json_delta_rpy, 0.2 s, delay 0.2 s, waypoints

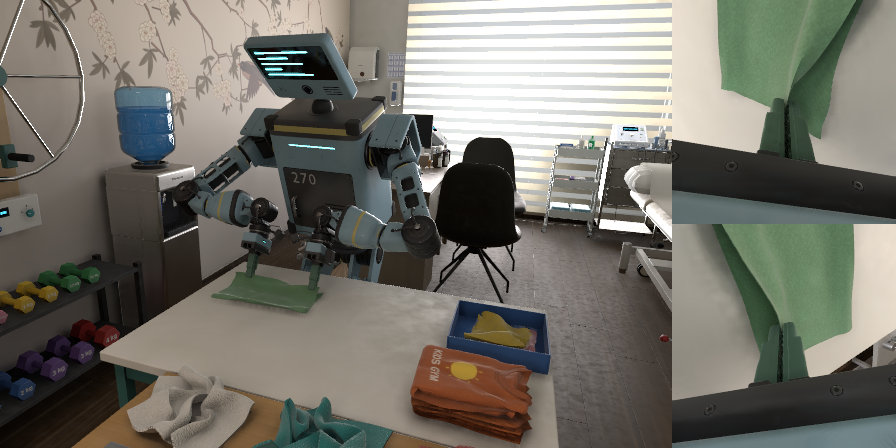R 361 -93 838, 50 7 -87, 86 10 50, 2. L 342 123 836, 50 7 -86, -86 -10 -50, 2. Base. Camera 1487 793 1420, -85 -44 -28, -47 88 2

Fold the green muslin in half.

{"right": {"position": {"x": -8.0, "y": -2.0, "z": -10.0}, "rotation": {"roll": 0.5, "pitch": -1.9, "yaw": 0.0}, "grip": 0.18}, "left": {"position": {"x": -8.9, "y": -0.2, "z": -12.0}, "rotation": {"roll": -0.1, "pitch": -1.6, "yaw": 0.0}, "grip": 0.20}}
